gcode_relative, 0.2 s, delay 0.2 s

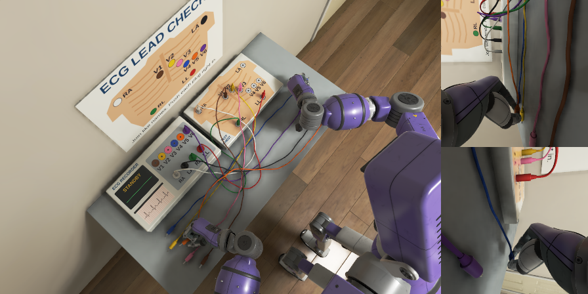R 539 -377 33, 0 -80 -59, 100 -6 8, 1, tips 14 36 125, 16 58 126, 7 45 64, -10 43 57. L 485 321 34, 26 76 -60, -96 27 -8, 1, tips 15 -36 124, 16 -58 125, 6 -45 64, -10 -43 56. Base. Camera 401 243 1054, 20 -21 -96, -75 -66 -1

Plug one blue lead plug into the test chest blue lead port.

T1 G91 G1 X12.3 Y14.0 Z24.9 A8.1 B0.0 C1.0 S0.0
T2 G91 G1 X22.4 Y-21.0 Z28.6 A-7.6 B1.5 C0.8 S0.0
T2 M100 (thumb) 0.5 -1.8 0.1
